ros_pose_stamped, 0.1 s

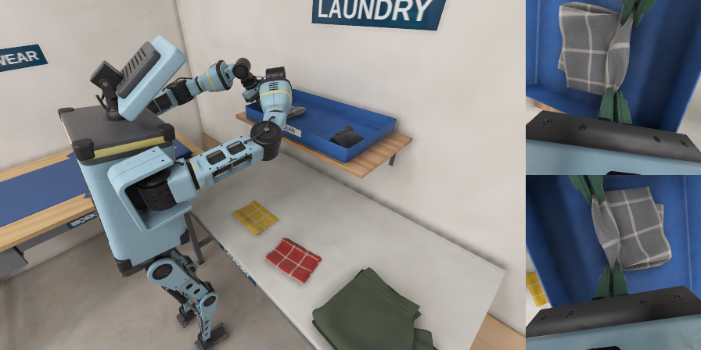R 625 -64 397, 37 24 -90, 92 2 38, 4. L 622 55 395, 37 -22 -90, -93 -1 -38, 4. Base. Camera -100 -859 860, 48 65 -59, 78 -63 -6
right_pose: {position: {x: 0.6247, y: -0.0640, z: 0.3973}, orientation: {x: 0.666, y: 0.711, z: 0.220, w: 0.052}}
right_gripper: {position: 0.0036}
left_pose: {position: {x: 0.6221, y: 0.0550, z: 0.3945}, orientation: {x: -0.678, y: 0.701, z: -0.214, w: 0.056}}
left_gripper: {position: 0.0038}
base: {forward: 0.0000, left: 0.0000, turn_left: 0.000}

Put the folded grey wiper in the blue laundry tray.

right_pose: {position: {x: 0.6221, y: -0.0643, z: 0.3893}, orientation: {x: 0.665, y: 0.713, z: 0.220, w: 0.043}}
right_gripper: {position: 0.0186}
left_pose: {position: {x: 0.6180, y: 0.0548, z: 0.3856}, orientation: {x: -0.676, y: 0.704, z: -0.211, w: 0.051}}
left_gripper: {position: 0.0188}
